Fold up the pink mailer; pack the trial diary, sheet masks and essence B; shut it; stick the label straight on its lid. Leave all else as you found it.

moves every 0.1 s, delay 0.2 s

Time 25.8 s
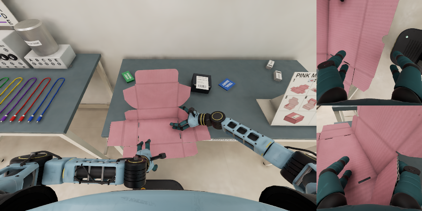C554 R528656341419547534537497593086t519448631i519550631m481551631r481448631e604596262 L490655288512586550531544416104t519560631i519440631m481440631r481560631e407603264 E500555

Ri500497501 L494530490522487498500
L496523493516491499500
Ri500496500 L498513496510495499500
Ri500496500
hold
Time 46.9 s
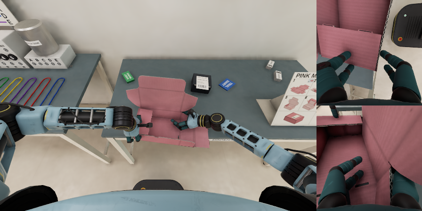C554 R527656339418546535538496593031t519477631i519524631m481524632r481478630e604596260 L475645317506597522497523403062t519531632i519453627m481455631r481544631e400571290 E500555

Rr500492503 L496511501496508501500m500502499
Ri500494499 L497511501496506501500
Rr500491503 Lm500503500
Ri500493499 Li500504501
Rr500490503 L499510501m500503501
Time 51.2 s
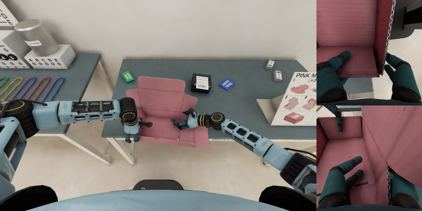C554 R527656339418546534537497593029t519477631i519522631m481523631r481478631e604596261 L473653316499600497486497401063t519530632i519451627m481455631r481545631e405573293 E500555

L500507500499500497500t499531499i500476500m500472497r500524498
Ri500497499 L501509500499500497500t499533496i500464489m500458484r500533489
Rm500495499 L501511500499500497500t499537487i500455473m500452469r500538482
Rr500482503 L502513500499500497500t500534482i500464471m500460464r500528483
L502513500500500497500t500525484i500476476m500473470
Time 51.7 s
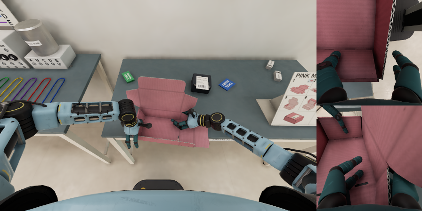C554 R528656339418546534537497593029t519477631i519523631m481523631r481478631e604596261 L473656316503600496486497401112t519569628i519417621m481417621r481578624e405573293 E500555

L502514499
L501515498500501501500t500505496i500493490m500490485
L498513498500501506500i500494491m500491486
L494510499500501512500i500495493m500491488
L491505499501501518500i500496494m500492489
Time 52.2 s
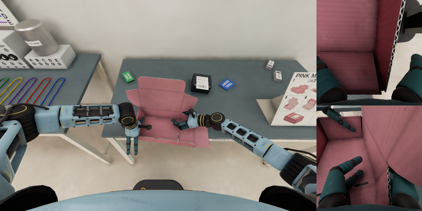C554 R528656339418546534537497593029t519477631i519523631m481523631r481478631e604596261 L474660316504600497487498401112t519593614i519400607m481400607r481595613e406575292 E500555

L489501500501501523500i500497495m500493490
Rr500481503 L488498500501501526500i500498497m500494492
L488496501501499528500i500499499m500494493
L490495502501498526500m500495494
Rm500496499r500481502 L492496502500498522500i500501501m500496495
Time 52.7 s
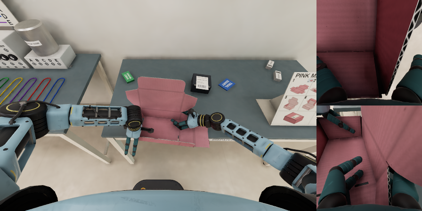C554 R527656339418546534537497593029t519477631i519523631m481523631r481477631e604596261 L469660316477597503484499401112t519594613i519400607m481400607r481595613e413576297 E500555

L494498502500498515500i500502502m500497496
L496501501i500503502m500498497e516499507
L497505501498498500500i500503503m500499498
Ri500498499 L498509500497498492500i500504503m500499498
L497511499496498486500m500498497
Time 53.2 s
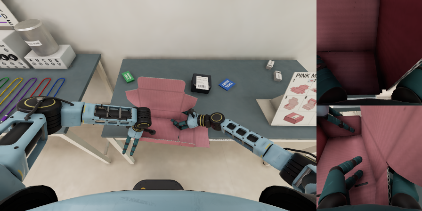C554 R527656339418546534537497593029t519477631i519522631m481522631r481477631e604596261 L468659316465594504484499401112t519594613i519403610m481403610r481595613e419575299 E500555

L497513499495498483500i500502502m500498497
L496513499496497484500m500499497
Rm500497499r500482503 L496513500497497486500m500501499
L496513501498498490500m500499499
L496514501498498493500m500495496
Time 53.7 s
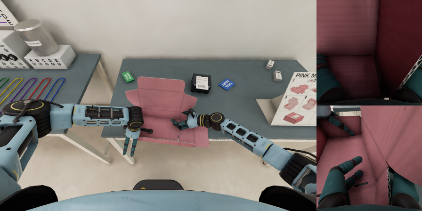C554 R527656340418546534537497593029t519477631i519523631m481522631r481477631e604596261 L468663316485599500485498401112t519594613i519404611m481411617r481595613e411576296 E500555

Ri500498500 L497514501t500501499m500495496
Rr500482504 L497515500i500503502m500498498
L496515500
Ri500498500
Rm500497499 L495514500496499500500
